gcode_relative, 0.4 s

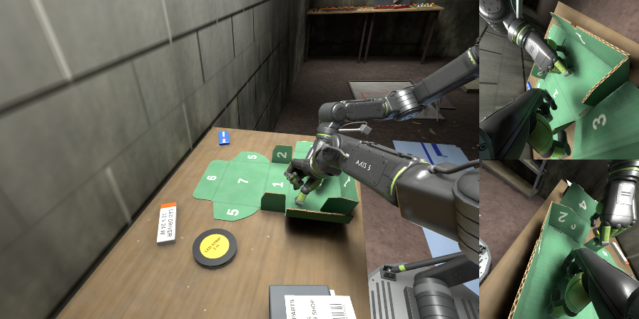R 458 -38 798, 1 -1 -100, 19 98 -1, 26, tips 16 19 107, 16 76 107, 6 44 74, -10 40 66, -21 39 59. L 524 110 863, 45 21 -87, -20 97 14, 27, tips 16 -18 107, 16 -76 108, 7 -44 73, -10 -41 63, -22 -40 57. Base. Camera 472 654 1356, 28 -78 -56, -95 -30 -6

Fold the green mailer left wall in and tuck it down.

T1 G91 G1 X0.0 Y0.0 Z0.0 A0.0 B0.0 C0.0 S37.0
T2 G91 G1 X31.2 Y1.8 Z17.7 A-5.5 B11.9 C-1.0 S25.9
T2 M100 (thumb) 0.7 -1.2 -0.3
T2 M100 (index) -0.4 0.9 0.3
T2 M100 (ring) 0.0 -0.2 1.0
T2 M100 (little) -0.3 0.0 1.5
M100 (base) 0.3 0.1 0.0
